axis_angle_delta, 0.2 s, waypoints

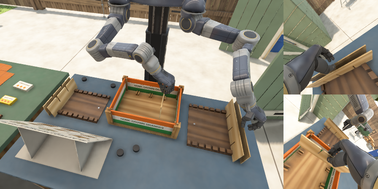R 455 144 188, 4 1 -100, -7 100 1, 0, tips 14 39 124, 23 53 125, 5 52 125, -10 43 56, -22 42 51. L 520 552 119, 0 0 -100, -1 -100 0, 13, tips 15 -33 124, 23 -60 125, 6 -61 125, -10 -40 66, -21 -39 59. Base. Camera 1024 159 749, -67 -16 -73, -24 97 1

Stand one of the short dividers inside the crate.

right position: 0.2 0.0 -0.9; rotation: -0.10 0.99 -0.02 1.7; thumb: 0.2 1.8 -0.7; index: -0.2 -0.9 -0.4; middle: 0.0 -0.9 -0.5; ring: 0.0 -0.1 0.1; little: 0.1 0.0 0.0
left position: 0.0 0.0 0.0; thumb: 0.0 0.0 0.0; index: 0.0 0.0 0.0; middle: 0.0 0.0 0.0; ring: 0.0 0.0 0.0; little: 0.0 0.0 -0.1
base: 0.0 0.0 0.0
